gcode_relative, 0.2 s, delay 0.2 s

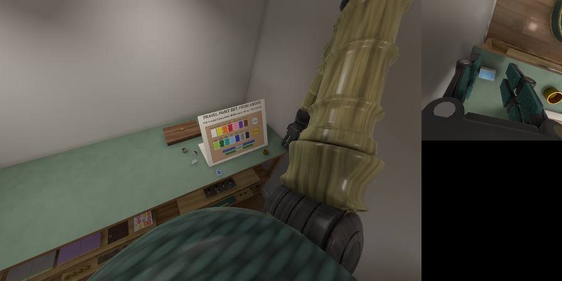R 343 -781 43, 0 1 -100, 14 99 1, 44. Base. Head -33 48. Camera 116 -45 726, 56 -37 -74, -55 -83 0

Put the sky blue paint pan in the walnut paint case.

G91 G1 X-1.4 Y-0.8 Z-11.6 A0.0 B0.0 C0.5 S44.4
